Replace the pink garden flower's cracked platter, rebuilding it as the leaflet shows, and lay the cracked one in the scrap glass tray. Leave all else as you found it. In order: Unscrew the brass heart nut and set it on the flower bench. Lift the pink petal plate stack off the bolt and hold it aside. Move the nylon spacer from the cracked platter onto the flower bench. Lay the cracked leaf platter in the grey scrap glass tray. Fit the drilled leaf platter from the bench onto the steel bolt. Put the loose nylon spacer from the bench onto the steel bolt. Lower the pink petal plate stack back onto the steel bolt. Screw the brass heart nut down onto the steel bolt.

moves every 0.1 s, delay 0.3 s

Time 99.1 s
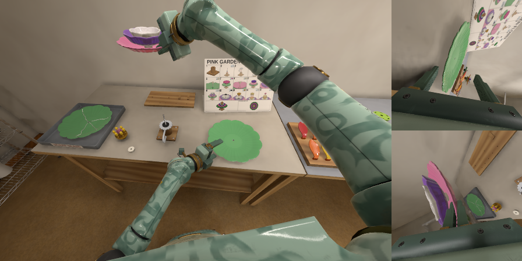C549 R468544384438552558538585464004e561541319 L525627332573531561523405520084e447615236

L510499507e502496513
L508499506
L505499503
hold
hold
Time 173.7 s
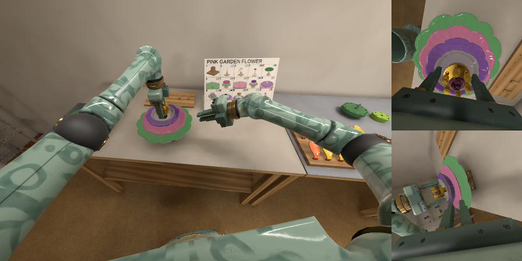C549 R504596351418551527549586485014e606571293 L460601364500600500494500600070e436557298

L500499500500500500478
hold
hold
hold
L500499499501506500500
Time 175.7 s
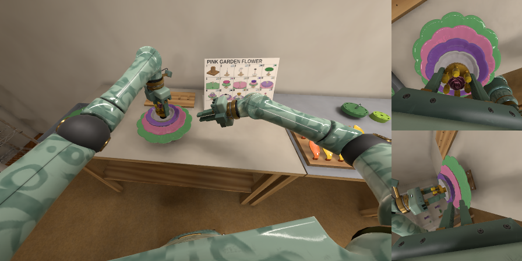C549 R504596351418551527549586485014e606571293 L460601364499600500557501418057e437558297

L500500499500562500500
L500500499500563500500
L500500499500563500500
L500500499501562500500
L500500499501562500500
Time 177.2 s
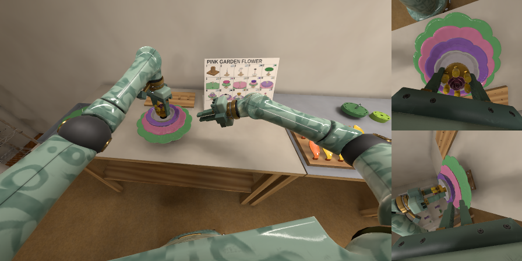C549 R504596351418551527549586485014e606571293 L460601364500600500417500556057e437558297

hold
L500499499
L500499499500494500500
L500499499500472500500e497498500
L500499500500451500500
L500499500500440500500
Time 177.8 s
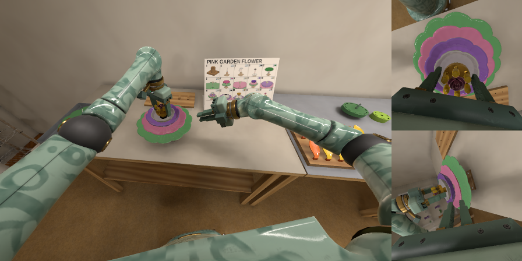C549 R504596351418551527549586485014e606571293 L460601364500600500417500556070e437558297

L500500499499438499500
L500500499499437499500
L500500499499437500500
L500499499500437500500
L500499499500438500500
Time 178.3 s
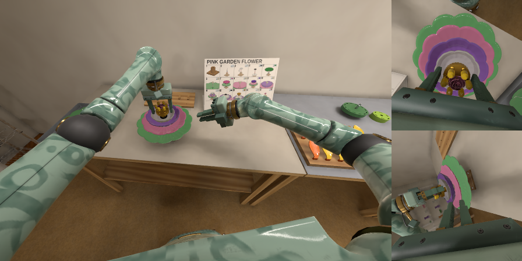C549 R504597351418551527549586485014e606571293 L460601364500600500405500469070e437558297

L500500499499438500500
L500500500499438500500
L500499500500438500500
L500499499500437500500
L500499499499437499500
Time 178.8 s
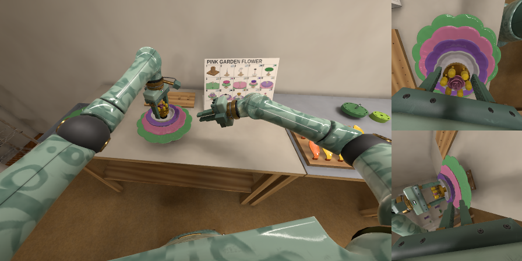C549 R504597351418551527549586485014e606571293 L460601364500600500476500403070e437558297

L500499499499438499500
L500499500499438500500
L500500499500437500500
L500500499500437500500e497499500
L500500499499438500500
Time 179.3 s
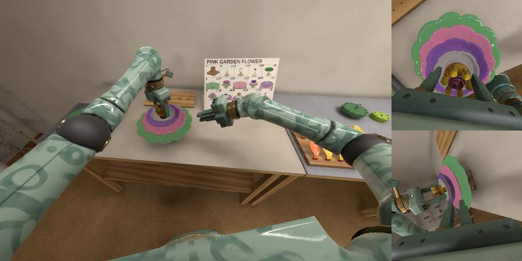C549 R504597351418551527549586485014e606571293 L460601364500600500577500436070e437558297

L500499500499438499500
L500500499500437499500
L499500499500437500500
L500499499499438500500
L500499500499438500500
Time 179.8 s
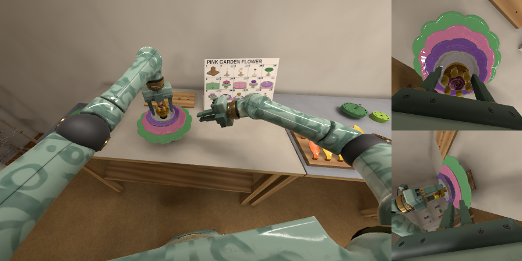C549 R504597351418551527549586485014e606571293 L460602365500600499586500551070e436558297

L500499500500443500500
L500499500500465500500
L500500499500487500500
hold
hold
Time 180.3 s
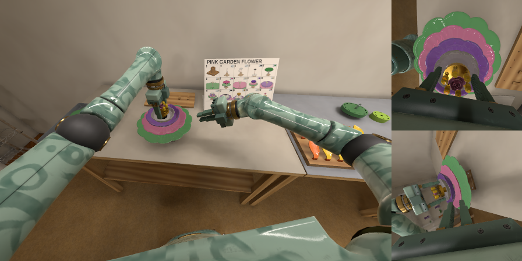C549 R504597351418551527549586485014e606571293 L460601365500600500498500600070e436557297

L500499500500501500478
hold
hold
hold
L500499499500505500500
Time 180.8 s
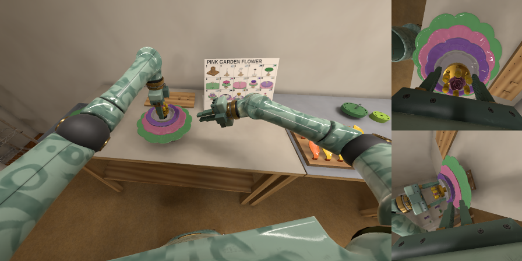C549 R504597351418551527549586485014e606571293 L460602364500600499493501600070e437557297

L500499499501527500500
L500500499501549500500
L500500499501560500500
L500500500500562500500
L500500500500563500500
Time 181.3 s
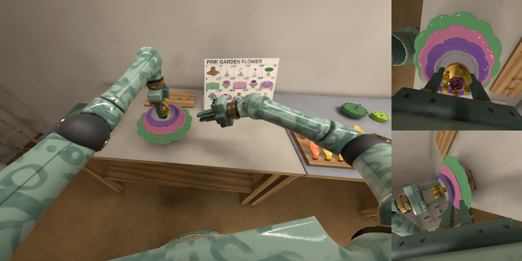C549 R504597351418551527549586485014e606571293 L460601364500600500508500600057e437557297

L500500500501563500500
L500500500501563500500
L500500500501562500500
L500500500501562500500
L500500499501563500500
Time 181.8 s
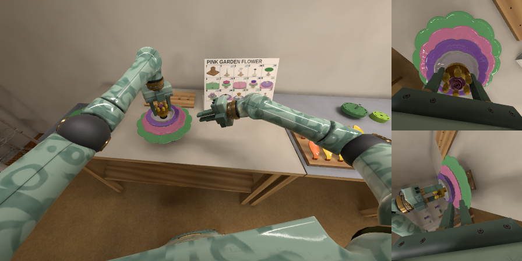C549 R504597351418551527549586485014e606571293 L460602364500600499593501537057e437558297

L500500499501563500500
L501500500500562500500
L501500500500562500500
L501500499501563500500
L500500499501562500500
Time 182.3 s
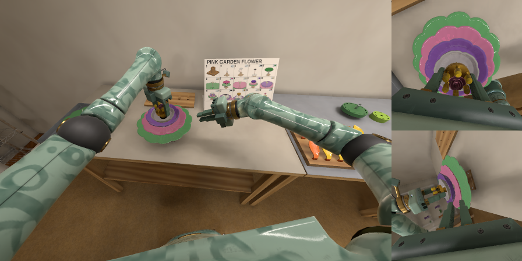C549 R504597351418551527549586485014e606571293 L460602364500600500574500432057e437558297

L500500499500562500500
L500500500500563500500
L500500500501563500500
L500500500501563500500
L500500500501563500500
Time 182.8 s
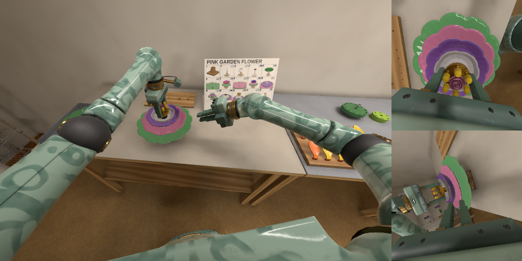C549 R504597351418551527549586485014e606571293 L460602364500600500462499408057e437558297

L500500500501562500500
L500500500501562500500
L500500500501562499500
L500500500501557499500
L500500499501536499500
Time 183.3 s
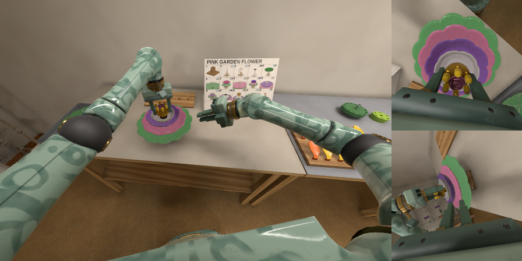C549 R504597351418551527549586485014e606571293 L460602364499600499401499484057e438558297

hold
L501500499500502500500
hold
hold
L500500500
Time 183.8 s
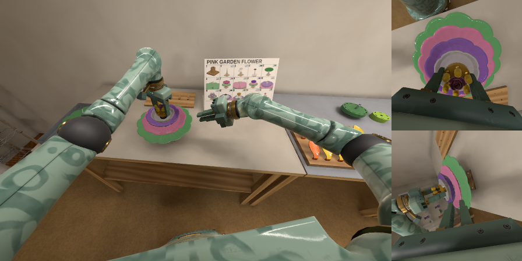C549 R504597351418551527549586485014e606571293 L460602364500600500417500556057e437559297

L500500500500500499513
hold
hold
L500499499
L500499499500494500500
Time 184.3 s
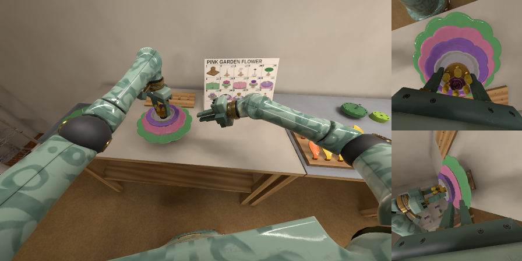C549 R504597351418551527549586485014e606571293 L460602365500600500417500556071e437558297

L500499499499473500500
L500499500499451500500e498497501
L500499500499439500500
L499500499500438500500
L500500499500438500500
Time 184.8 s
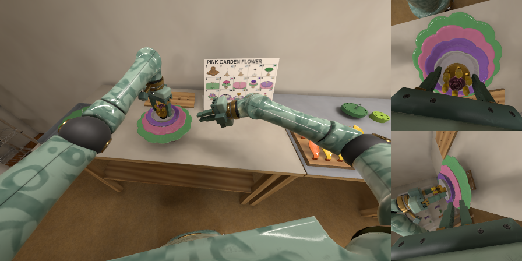C549 R504597351418551527549586485014e606571293 L460602364500600500410500543070e437558297

L500500499499438500500
L500499500499437500500
L500499500500437500500
L500499499500437500500
L500500499499437499500
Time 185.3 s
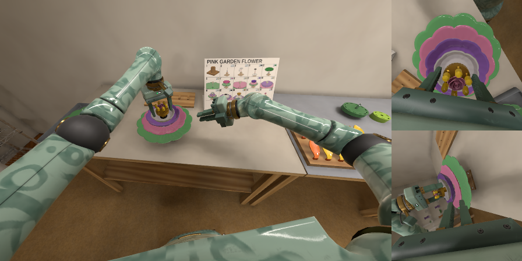C549 R504596351418551527549586485014e607571293 L460601364500600500421500439070e437558297

L500500499499437499500
L500499499499438500500
L500499499499438500500
L500499500500438500500
L500500500500437500500
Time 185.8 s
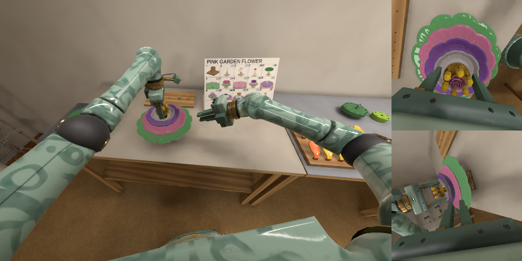C549 R504596351418551527549586485014e606571293 L460601364500600500521500402070e437558297

L500500499499437500500
L500500499499438499500
L500499499500438500500
L500499499500437500500
L500499499499437500500
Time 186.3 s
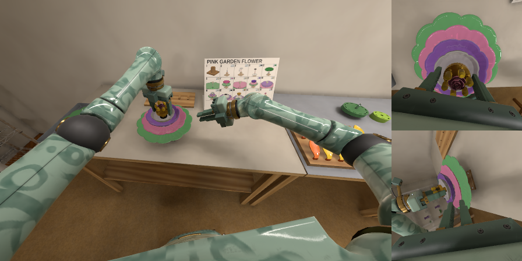C549 R504596351418551527549586485014e606571293 L460601364500600500597500476070e437558297

L500500500499438499500
L500499500500438499500
L500499499500437500500
L500499499500443500500
L500500500500465500500
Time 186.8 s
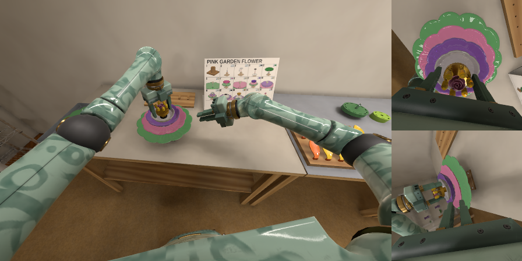C549 R504596351418551527549586485014e606571293 L460601364500600499564501577070e437558297

L500500500500487500500
hold
hold
L500499499500501500478
hold
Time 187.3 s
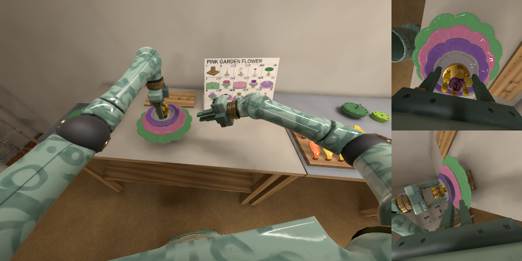C549 R504596351418551527549586485014e606571293 L460601364500600500493500600070e437558297

hold
hold
L500500499500505500500
L500500499500527500500e498497500
L500500499500549500500
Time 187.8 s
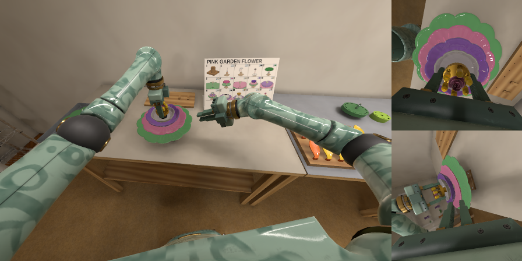C549 R504596351418551527549586485014e606571293 L460601364500600500493500600057e437558297

L500500500500561500500
L500500500501562500500
L500500500501562500500
L500500500501563500500
L500500500501563500500
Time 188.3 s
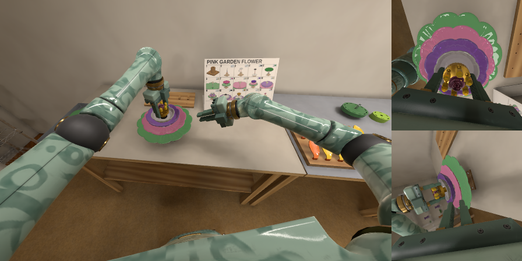C549 R504597351418551527549586485014e606571293 L460602365500600499559501581057e437557298

L500500500501563500500
L500500499501562500500
L501500499501562500500
L500500499501563500500
L500500500500563500500
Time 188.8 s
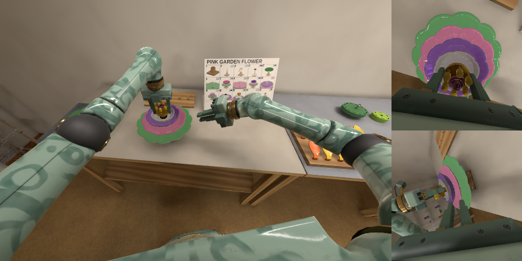C549 R504597351418551527549586485014e606571293 L460602364500600499600500493057e437558297

L500500500500562500500
L500500499500562500500
L500500499501562500500
L500500499501563500500
L500500500501563500500
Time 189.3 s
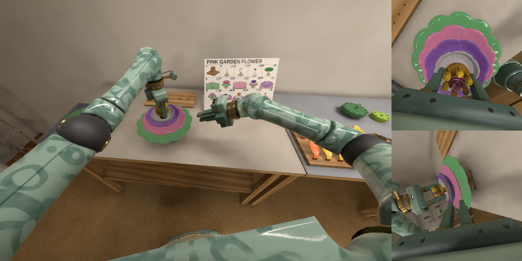C549 R504597351418551527549586485014e606571293 L460602365500600500538500407057e437558297

L500500500500563500500
L500500500501562500500
L500500500501562500500
L500500500501562500500
L500500500501563500500
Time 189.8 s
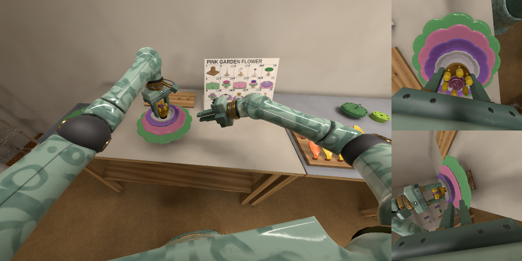C549 R504597351418551527549586485014e606571293 L460602364500600499433499426057e437558297

L500500500501563500500
L500500499501557500500
L500500499500536499500
hold
L501500500500502500500
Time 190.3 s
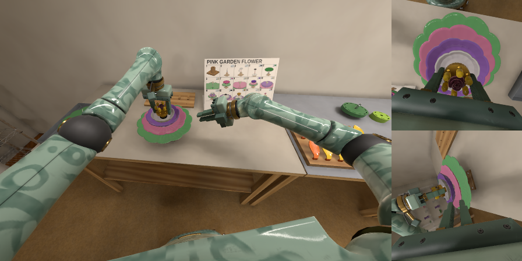C549 R504597351418551527549586485014e606571293 L460602364499600499404500528057e437558297

L501500499
hold
hold
L500500499500500499512
hold
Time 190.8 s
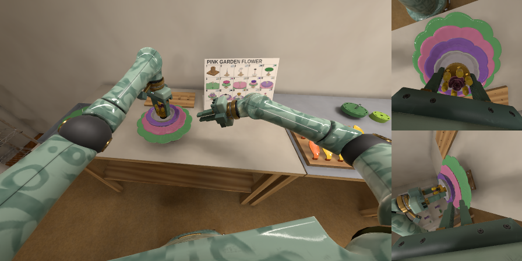C549 R504597351418551527549586485014e606571293 L460602364499600500417499556057e437558297

hold
hold
L500499500500494500500
L500499500500473500500
L500499500499451500500
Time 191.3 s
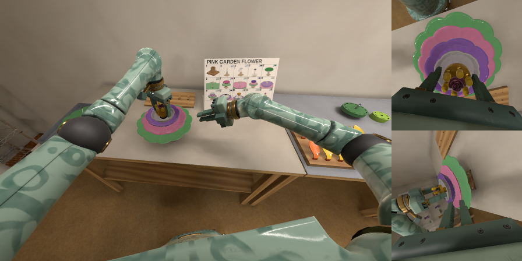C549 R504597351418551527549586485014e606571293 L460602364500600500417500556069e437559297

L500500499499440500500e498497501
L500499499500437500500
L499500499500437500500
L500500499499438499500
L500500500499438499500
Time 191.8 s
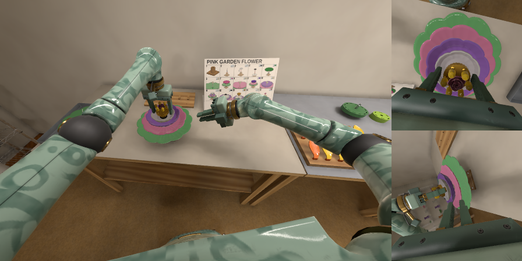C549 R504597351418551527549586485014e606571293 L460602364500600499400500502069e437558297

L500499500499437500500
L500499499499437500500
L500499499500438500500
L500500499500438500500
L500500500499438500500
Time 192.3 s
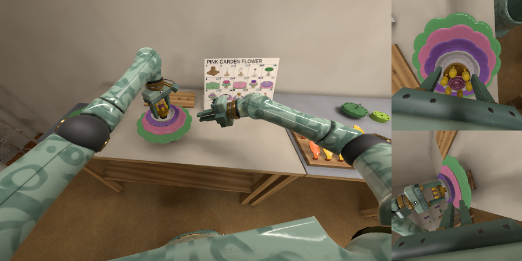C549 R504597351418551527549586485014e606571293 L460602364500600500456500410069e436558297

L500499500499437500500
L500499499499437500500
L500499499499438499500
L500500499500438499500
L500499499500438500500
